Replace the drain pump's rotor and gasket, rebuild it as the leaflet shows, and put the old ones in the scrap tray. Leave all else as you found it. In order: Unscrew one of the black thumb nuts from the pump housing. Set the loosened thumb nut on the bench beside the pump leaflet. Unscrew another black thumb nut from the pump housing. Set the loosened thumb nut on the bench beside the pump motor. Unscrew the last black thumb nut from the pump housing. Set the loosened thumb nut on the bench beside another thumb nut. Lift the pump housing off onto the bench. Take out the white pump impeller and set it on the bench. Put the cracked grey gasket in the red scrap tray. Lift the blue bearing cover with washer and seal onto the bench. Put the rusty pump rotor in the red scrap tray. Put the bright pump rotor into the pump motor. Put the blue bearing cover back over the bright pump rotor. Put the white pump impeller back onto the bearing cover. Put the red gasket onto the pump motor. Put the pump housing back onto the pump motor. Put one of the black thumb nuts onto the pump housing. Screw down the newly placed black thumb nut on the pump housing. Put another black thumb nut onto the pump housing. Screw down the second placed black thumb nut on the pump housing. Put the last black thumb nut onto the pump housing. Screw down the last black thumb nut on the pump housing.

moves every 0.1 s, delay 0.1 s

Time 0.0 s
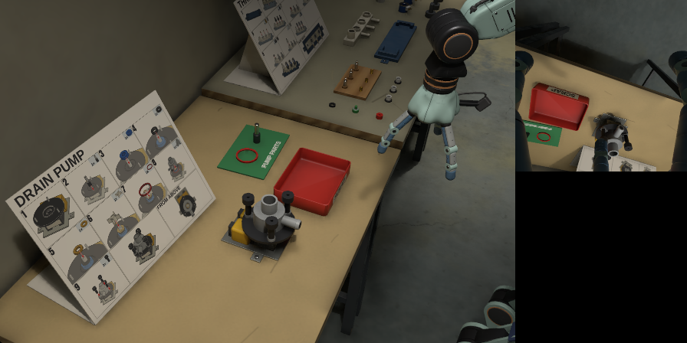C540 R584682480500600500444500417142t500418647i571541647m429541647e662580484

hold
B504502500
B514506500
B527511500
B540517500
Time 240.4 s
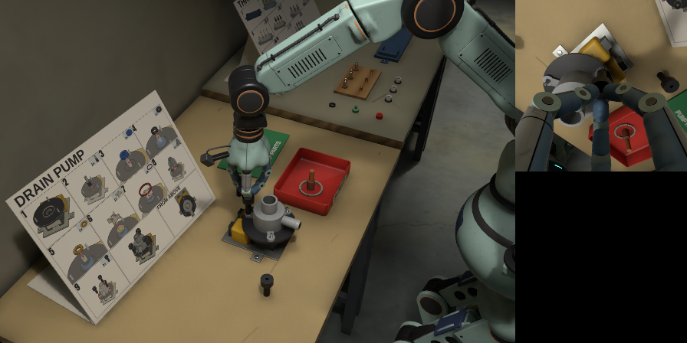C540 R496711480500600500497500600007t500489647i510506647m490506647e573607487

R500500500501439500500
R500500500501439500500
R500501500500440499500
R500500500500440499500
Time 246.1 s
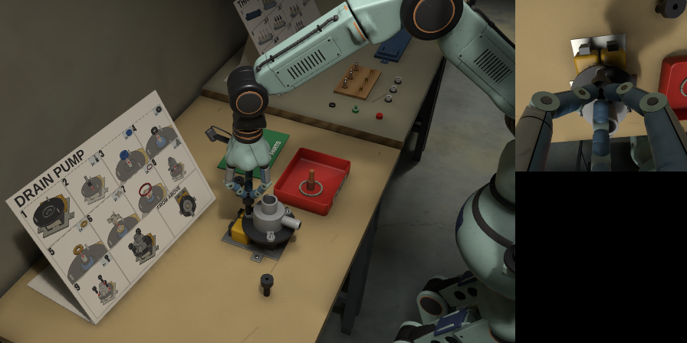C540 R496711480500600501582500557008t500488646i510506647m490506647e573607487

R500500500500440500500
R500500500500441500500
R500501500500440500500
R500501500500440499500
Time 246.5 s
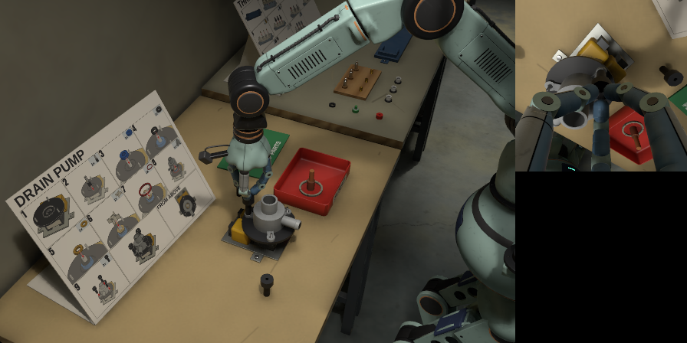C540 R496711480499600500508500600008t500488647i510506647m490506647e573607487

R500500500500440499500
R500500500500440500500
R500500500500440500500
R500500500500441500500
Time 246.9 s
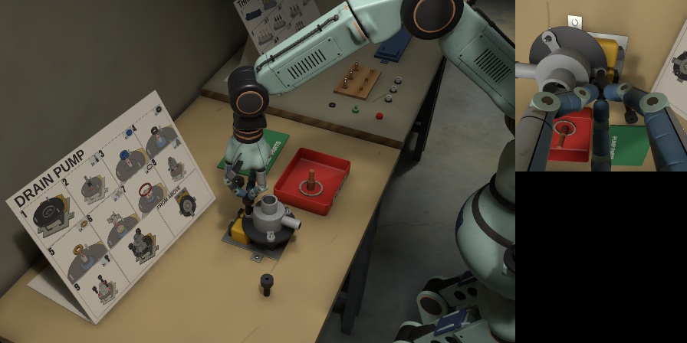C540 R496711480500600500426500567008t500488647i510506647m490506647e573607487

R500501500500440500500
R500501500500440500500
R500500500500441499500
R500500500500440499500
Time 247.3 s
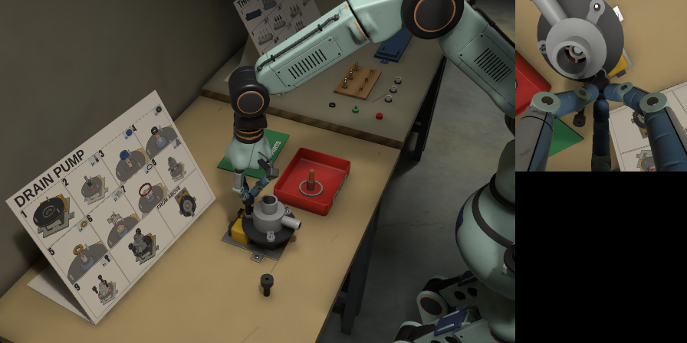C540 R496711480499600500401499485008t500488647i510506647m490506647e573607487

R500501500500440500500
R500501500500440500500
R500500500500440500500
R500500500500440500500
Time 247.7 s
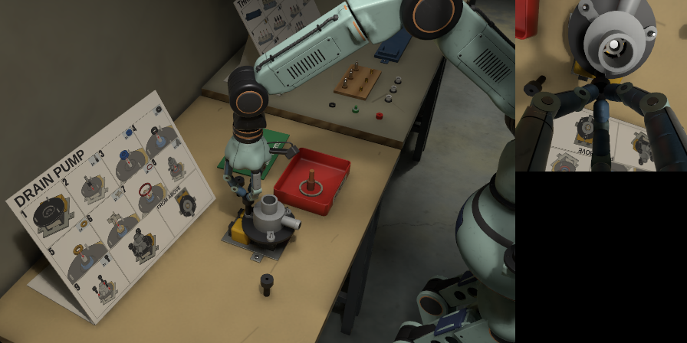C540 R496711480500600499450499413008t500488647i510506647m490506647e573607487

R500500500501441500500
R500500500501440500500
R500500500500440500500
R500501500500441500500
